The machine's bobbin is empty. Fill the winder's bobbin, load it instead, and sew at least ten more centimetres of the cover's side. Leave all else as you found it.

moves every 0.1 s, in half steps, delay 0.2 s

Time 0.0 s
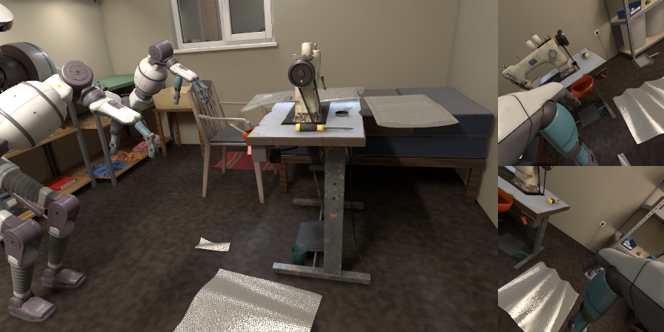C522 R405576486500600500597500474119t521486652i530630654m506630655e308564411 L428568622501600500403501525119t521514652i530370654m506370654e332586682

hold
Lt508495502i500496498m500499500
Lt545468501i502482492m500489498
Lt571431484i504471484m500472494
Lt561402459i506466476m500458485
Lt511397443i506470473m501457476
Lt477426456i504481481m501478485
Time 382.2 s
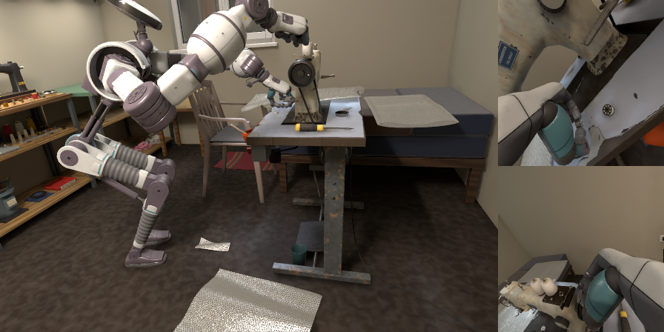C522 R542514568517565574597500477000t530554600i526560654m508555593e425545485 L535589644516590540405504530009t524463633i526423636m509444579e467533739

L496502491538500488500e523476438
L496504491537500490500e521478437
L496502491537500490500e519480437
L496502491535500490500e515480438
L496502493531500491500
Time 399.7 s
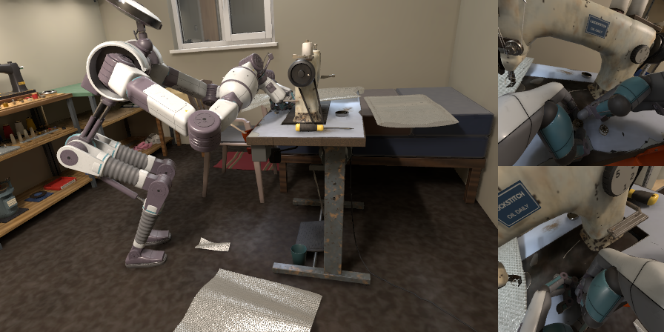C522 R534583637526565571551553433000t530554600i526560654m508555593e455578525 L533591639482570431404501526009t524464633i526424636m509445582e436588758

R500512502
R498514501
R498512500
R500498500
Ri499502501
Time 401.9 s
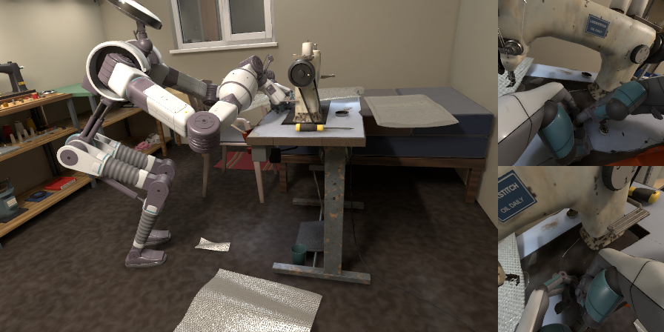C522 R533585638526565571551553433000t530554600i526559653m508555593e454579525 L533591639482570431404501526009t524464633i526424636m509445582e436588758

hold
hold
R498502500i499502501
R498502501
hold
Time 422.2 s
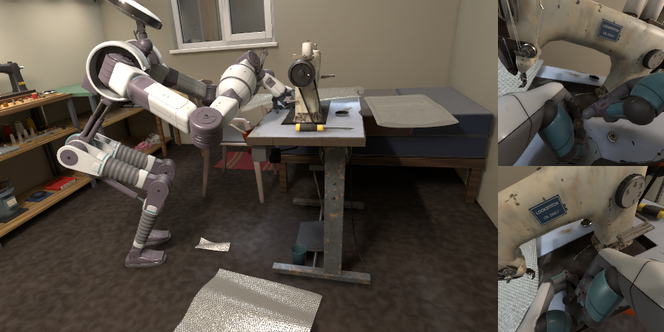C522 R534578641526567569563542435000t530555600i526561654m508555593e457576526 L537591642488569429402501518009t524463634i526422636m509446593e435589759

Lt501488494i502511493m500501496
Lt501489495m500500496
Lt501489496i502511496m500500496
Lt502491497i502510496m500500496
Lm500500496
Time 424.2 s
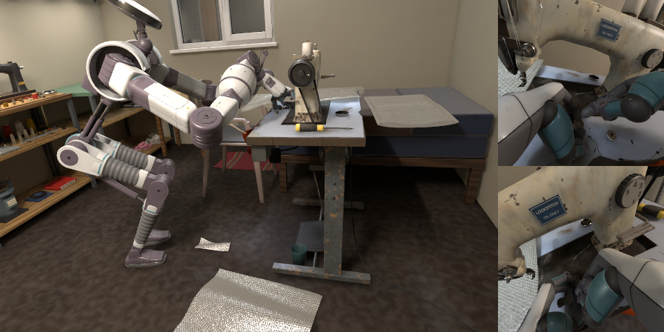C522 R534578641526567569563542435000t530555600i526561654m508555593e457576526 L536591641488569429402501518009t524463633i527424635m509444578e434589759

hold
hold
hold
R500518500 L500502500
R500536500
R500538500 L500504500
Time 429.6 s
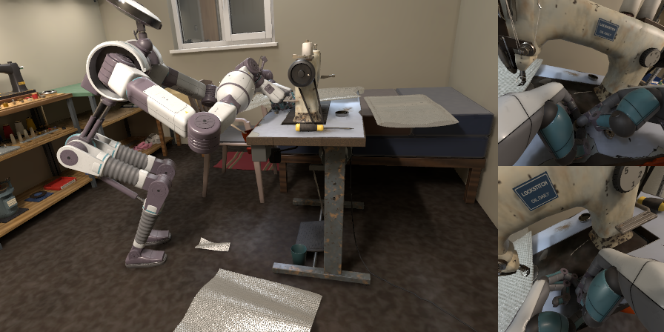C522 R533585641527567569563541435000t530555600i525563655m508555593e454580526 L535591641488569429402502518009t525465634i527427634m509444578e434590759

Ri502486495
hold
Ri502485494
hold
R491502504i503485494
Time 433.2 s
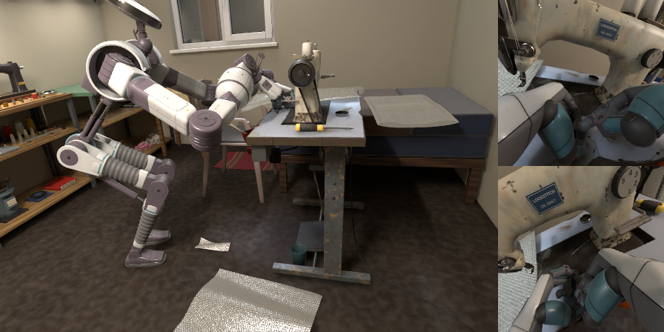C522 R530580643527567569564542435000t530555600i527551650m508555593e456578527 L537591641488569429402502518008t525464634i527426634m509444578e435589759

Ri499504502
Ri499503501 Lt500490496
R502498499 Lt500495499i500505498
R507496496i500502501 L500502500t500500501i500501500
R510494492 Lt500501500i500499500
R512494493
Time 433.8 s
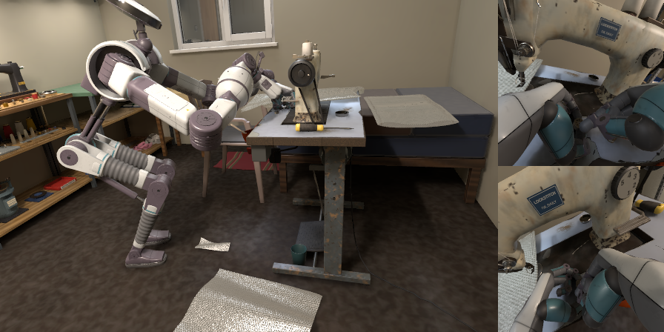C522 R530580643526567569563542435000t530555600i526558653m508555593e456577527 L537591641488569429402501519009t525464633i527426635m509444578e435589758

R512492493 L500500500t500501499i500500499
R510492492 Lt500502500i500500499
R511492490 Lt500506501i500495499m500500501
R511492490 Lt499506501i499491500m500501506
R510494492 L500498500t499504500i499493501m500501507
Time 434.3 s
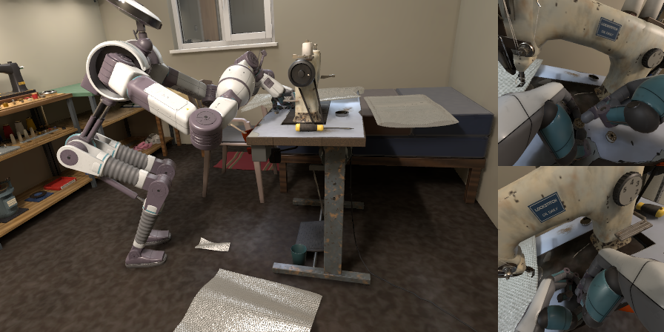C522 R532578641526567569563542435000t530555600i526560654m508555593e456576526 L537591641487569429402501519012t525466633i527424634m509444578e435589758

Li499497501m500500507
Lm500500507
Lt500497499m500501506
Lt500496500m500501505
L500500500500498500500
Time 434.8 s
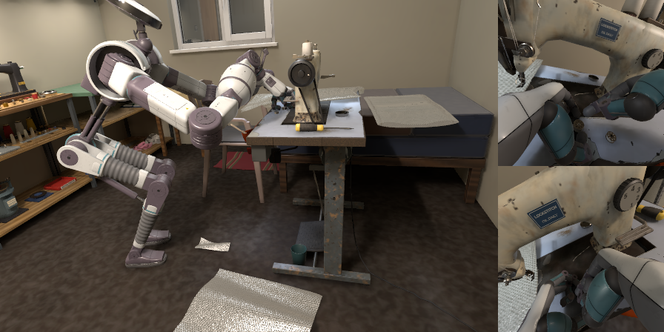C522 R534577640526567569563542435000t530555600i526560654m508555593e456576526 L537591641488569429402501518020t524471633i526416635m509445590e435589758

L500500500502492499500
L498500500504484499500
L496500499504474501500
L496500499506466501500
L496498499506462499500
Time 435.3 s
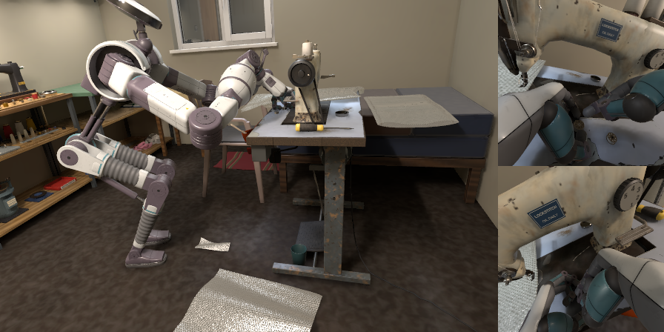C522 R534577640526567569563542435000t530555600i526560654m508555593e456576526 L537591641493570429401501511016t524468633i526416635m509446593e434590759

L496496499506462499500
L498498500506462499500e503520478
L499496498506462499500
L499498498506468499500
L499498498504476499500
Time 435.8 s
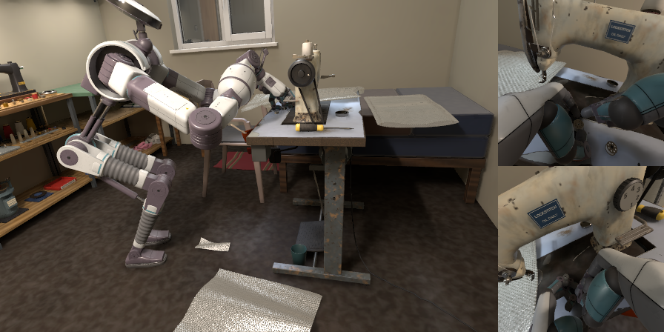C522 R534577640526567569563542435000t530555600i526560654m508555593e456576526 L537591641515573434402501479016t524468633i526416635m509446593e434596754

L498500500502486500500
hold
hold
hold
L502500500502502500500
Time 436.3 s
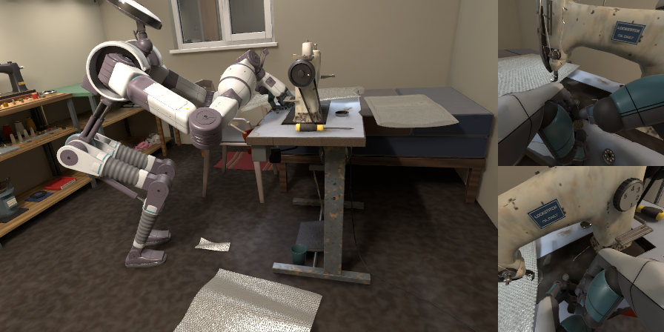C522 R534577640526567569563542435000t530555600i526560654m508555593e456576526 L537590641525574438407502464016t524468633i526416635m509446593e434598751

L502502500
L501502502
hold
hold
hold
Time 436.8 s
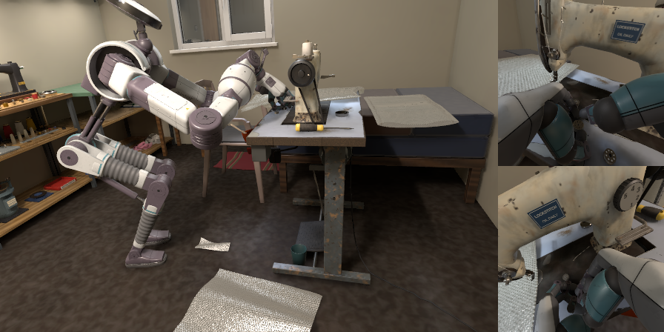C522 R534577640526567569563542435000t530555600i526560654m508555593e456576526 L537591642524575438406502465016t524468633i526416635m509446593e434597751

hold
L500504500
L500510500
L498514500498500501500
L500500500500500500500
hold
Lt498501500
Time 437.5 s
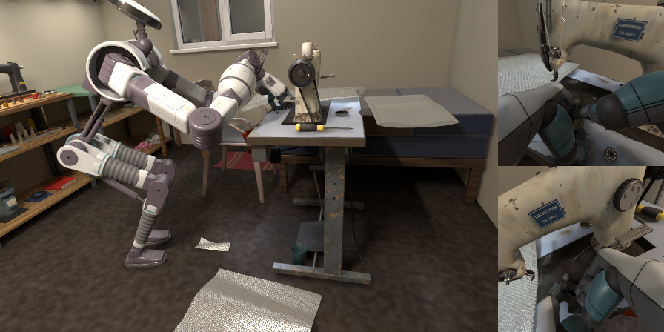C522 R534577640526567569563542435000t530555600i526560654m508555593e456576526 L537591642524574438406501465015t525467633i526416635m509446593e434598751

hold
hold
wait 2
L500500500498500501500
Lt500500501
hold
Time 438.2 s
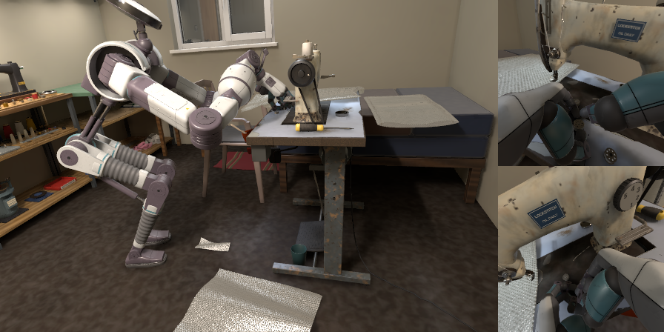C522 R534577640526567569563542435000t530555600i526560654m508555593e456576526 L537591642524574438406501465016t524467633i526416635m509446593e434598751

hold
Lt500497500i500503500
Lt500495500i500505500
hold
Li501505501
hold
Lt500501499i500502499
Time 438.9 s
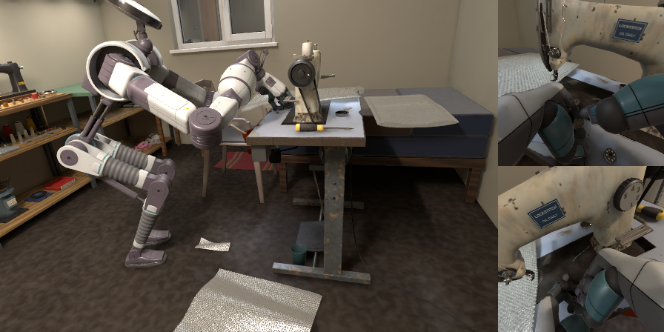C522 R534577640526567569563542435000t530555600i526560654m508555593e456576526 L537591642524574437406501465009t524463634i526420635m509446593e434598751

Lt501495497i501507496m500500497
Lt501489494i502511493m500501496
Lt501492497i501507497m500500496
Lt500498499i500502499m500500496
Lm500500496
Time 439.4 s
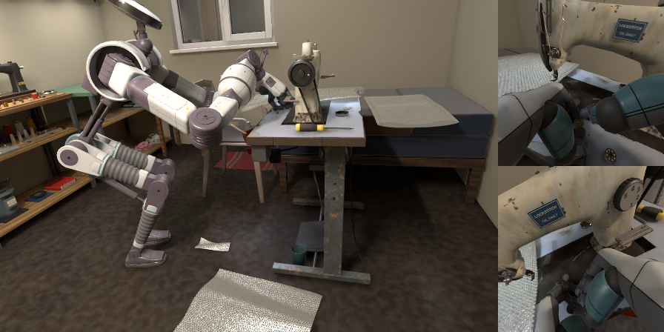C522 R534577640526567569563542435000t530555600i526560654m508555593e456576526 L537591642524574437406501465007t524462632i527424634m509446589e434598751

Li500501499m500500496
Lt501495499i501504499m500500496
Lt501496499m500500496
Lm500500496
Lm500499497
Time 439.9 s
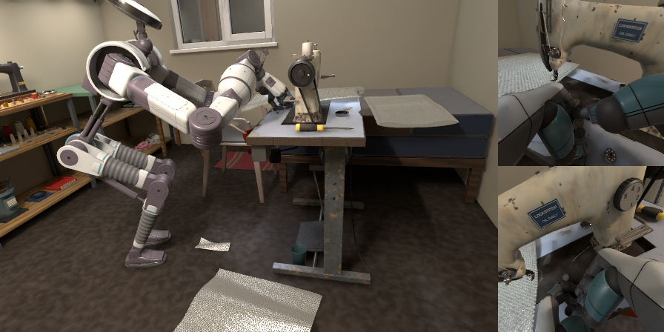C522 R534577640526567569563542435000t530555600i526560654m508555593e456576526 L537591642524574437406501465007t524462632i527423635m509446583e434598751

Li500504499
Lm500499499
Lt500497500m500499499
hold
hold
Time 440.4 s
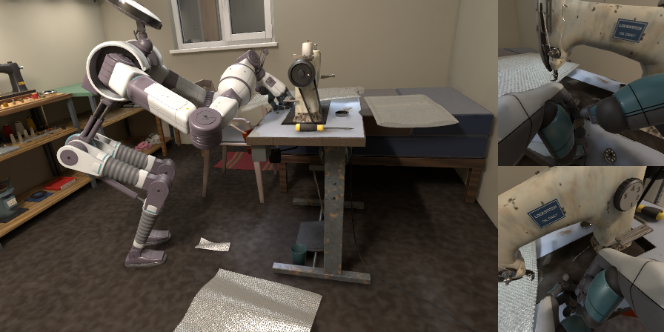C522 R534577640526567569563542435000t530555600i526560654m508555593e456576526 L537591642524574437406501465008t524462633i526423635m509445579e434598751

R502504500499506498500 Lt501497499i501503499m500500501
R504508501497512495500 Lm500500502
R505514503496520493500 Li500502499m500501502
R505518503494524492500 Lm500501502
R505522505492526492500
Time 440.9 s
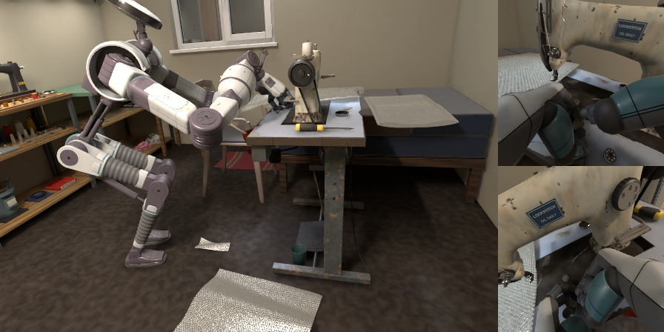C522 R535578640531568567561540431000t530555600i526560654m508555593e457577528 L537591642524574437406501465009t524463633i527424635m509444580e434598751

R507522506494522492500
R505522503495514495500
R504518501e501504504
R502510500e500498498
hold
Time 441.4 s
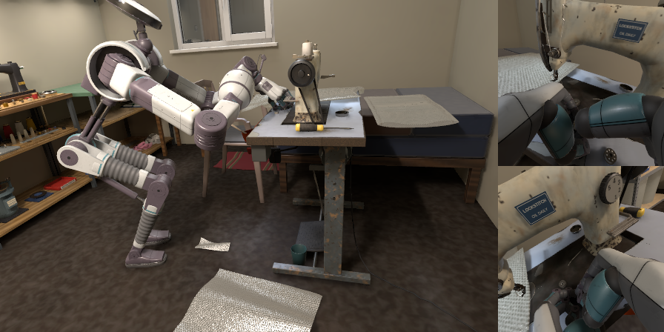C522 R537583640546568557550533420000t530555600i526560654m508555593e459580534 L537591642524574437406501465008t525463633i526423635m509445581e434598751

hold
hold
R500502500
R500506500
R500508500
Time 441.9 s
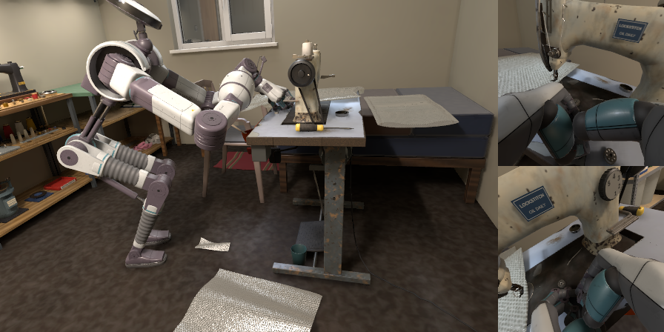C522 R537584640546568557550533420000t530555600i526560654m508555593e459580533 L537591642524574437406501465008t525463633i526423635m509445581e434598751

R500506500
R500504500
hold
Ri499500500
hold
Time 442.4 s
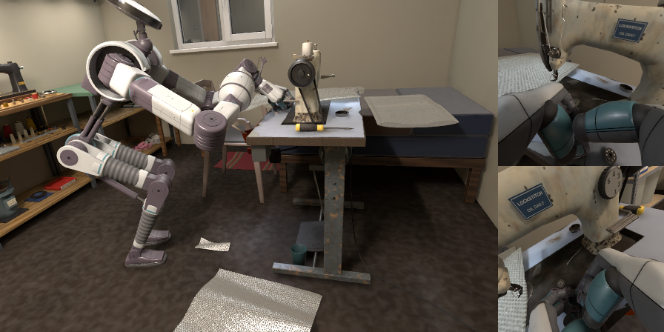C522 R537585640546568557550533420000t530554600i526559654m508555593e459580533 L537591642524574437406501465008t525463633i526423635m509445581e434598751

hold
R500504500
R500504498
hold
hold
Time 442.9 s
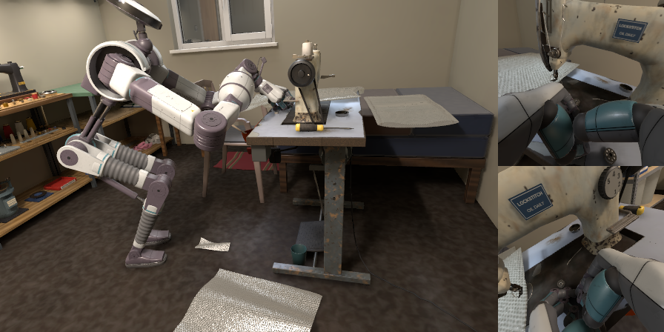C522 R537585640546568557550533420000t530554600i526559653m508555593e459580533 L537591642524574437406501465008t525463633i526423635m509445581e434598751

R500502500i499501500
hold
Ri499502500
hold
R502502499i499503501
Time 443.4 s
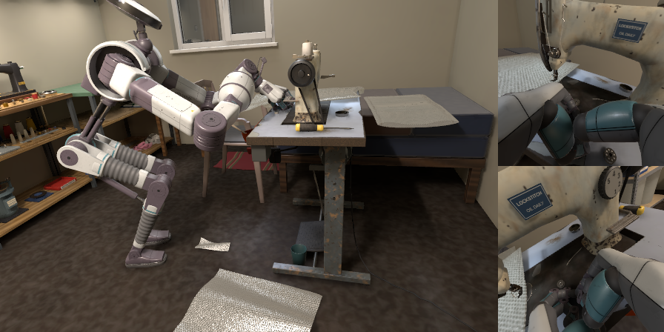C522 R537585640546568557550533420000t530554600i526559653m508555593e459580533 L537591641524574437406501465008t525463633i526423635m509445581e434598751

hold
hold
R500502500
hold
hold
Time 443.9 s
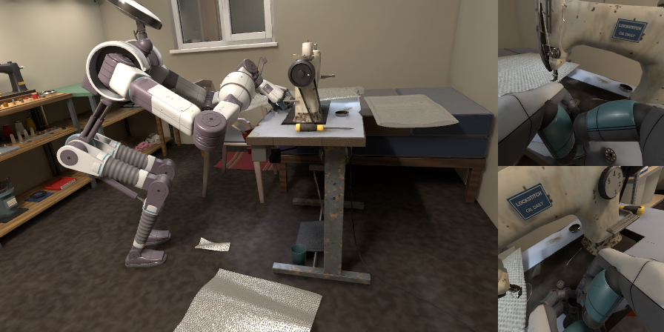C522 R537585640546568557550533420000t530554600i526559653m508555593e458580533 L537591641524574437406501465008t525463633i526423635m509445581e434598751

hold
Ri499503501
R502502499 Li501504498
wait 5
Ri499503501
hold
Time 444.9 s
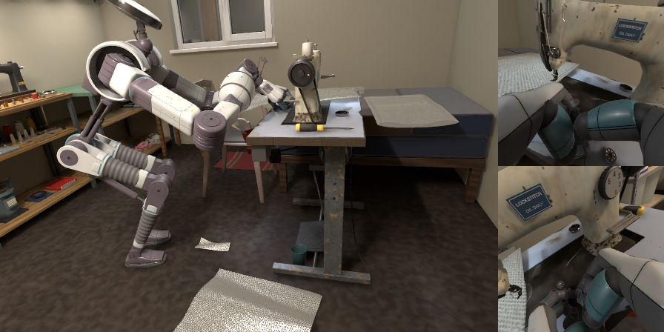C522 R538585639546568557550533420000t530554600i526559654m508555593e458580533 L537591641524574437406501465008t525463633i527423635m509445581e434598751

hold
hold
R502502499
hold
hold
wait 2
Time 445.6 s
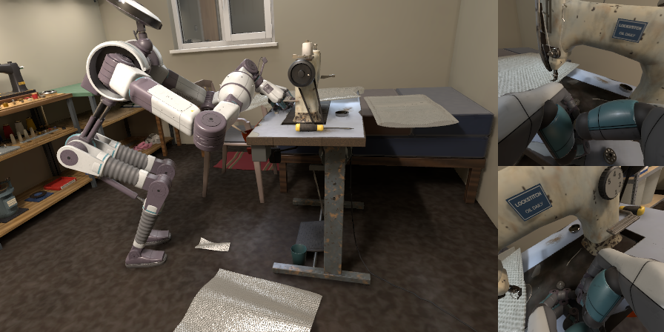C522 R538585639546568557550533420000t530555600i526560654m508555593e458580533 L537591641524574437406501465008t525463633i527423635m509445581e434598751

hold
hold
R502502499
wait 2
Li501505498m500499499
Lt500496499m500499498
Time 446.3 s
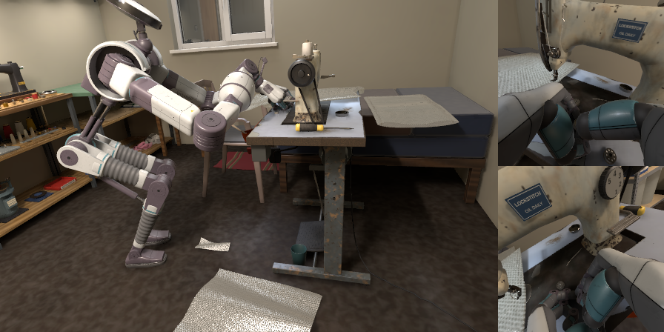C522 R538585639546568557550533420000t530555600i526559654m508555593e458580533 L537591641524574437406501465008t525463633i527423635m509445581e434598751

Lt500495498i501506497
Lt500494498
Li501507497m500500499
R502500499i499504501 Lt500493498i501508497
hold
Lt500494498
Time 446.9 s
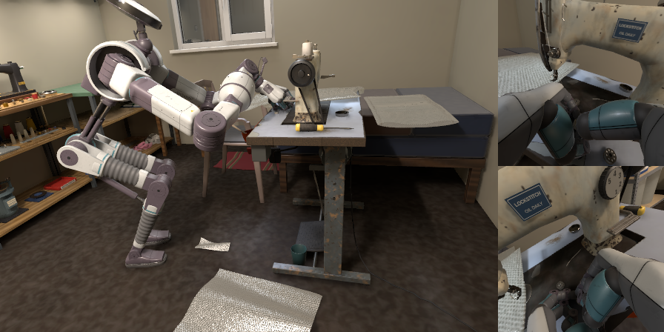C522 R538585639546568557550533420000t530554600i526560654m508555593e458580532 L537591641524574437406501465008t525462633i527424635m509444579e434598751

Ri499500500 Lt501497499i501505498
Ri500499500 Lt500498500i500503499
Lm500501502
Lt500496499m500501503
R500496500 L500502500
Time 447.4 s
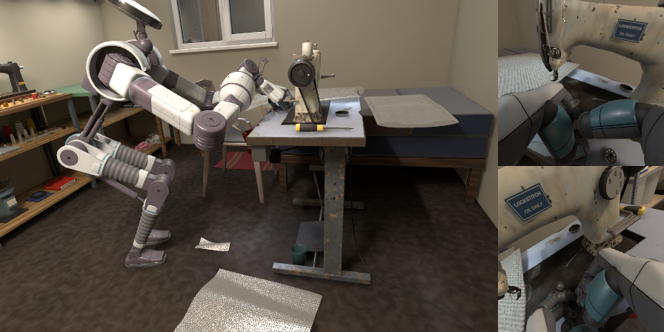C522 R538585639546568557550533420000t530555600i526560654m508555593e458580532 L537591642524574437406501465008t524463634i526424635m509445580e434598751

R500494500i500499500
R497494503
R495500505 Lm500500499
hold
R500506502
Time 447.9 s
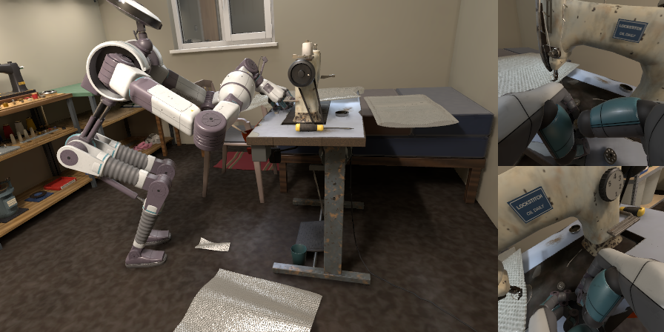C522 R538584639546568557550533420000t530554600i526560654m508555593e459580533 L537591642524574437406501465008t524463634i526424635m509445582e434598751

R500506500 Li501504498
R500508498 Lt501495498m500499499
Lt501496499
hold
Lt500496499
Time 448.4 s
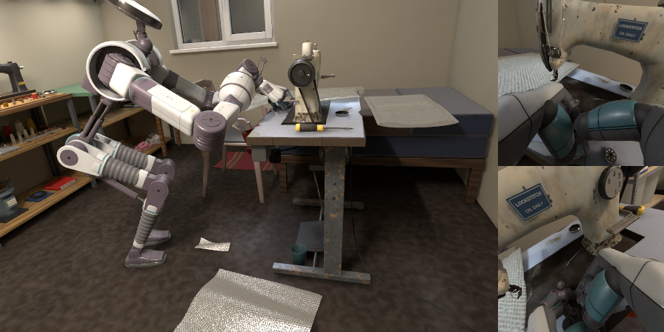C522 R538585639546568557550533420000t530554600i526559653m508555593e458581533 L537591641524574437406501465008t525463633i527424635m509444580e434598751

Ri500501500
hold
hold
R502502500i499502501
hold
hold
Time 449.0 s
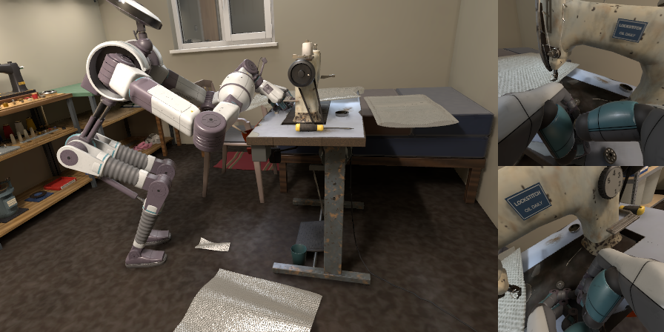C522 R538585639546568557550533420000t530554600i526559653m508555593e458581533 L537591642524574437406501465008t525463634i527424635m509444580e434598751

hold
R502502500i500501500
R502504499
Ri500502501
Ri499504502
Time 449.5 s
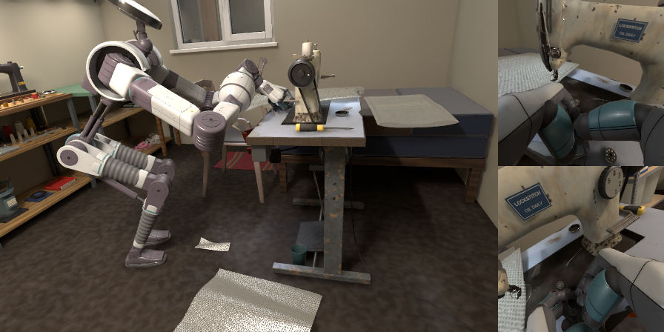C522 R538585639546568557550533420000t530555600i526559653m508555593e458581533 L537591642524574437406501465008t525463634i527424635m509444580e434598751

Ri499503501
hold
hold
hold
R500504502
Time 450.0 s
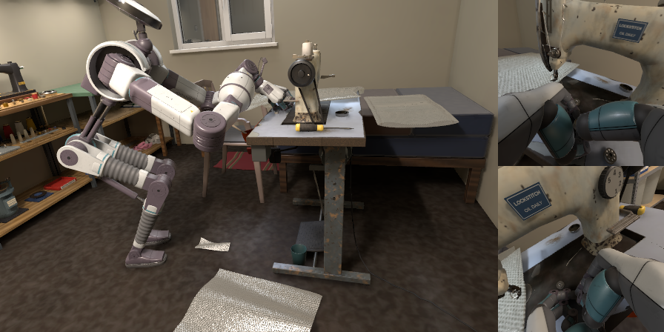C522 R538585639546568557550533420000t530554600i526558653m508555593e458581533 L537591642524574437406501465008t525463634i527424635m509444580e434598751

Ri499504501
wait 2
Ri499504501
R500504502
hold
R500504502i499505501
R500504502
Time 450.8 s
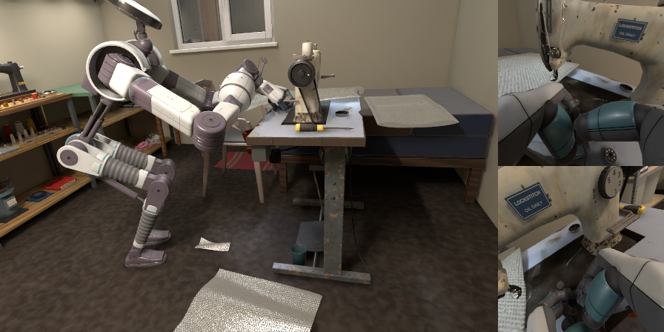C522 R538585639546568557550533420000t530554600i526559653m508555593e458581533 L537591642524574437406501465008t525463634i527424635m509444580e434598751

hold
Ri499505502
R500504502
R499504504
Ri499502501
R499504504
Ri500502501
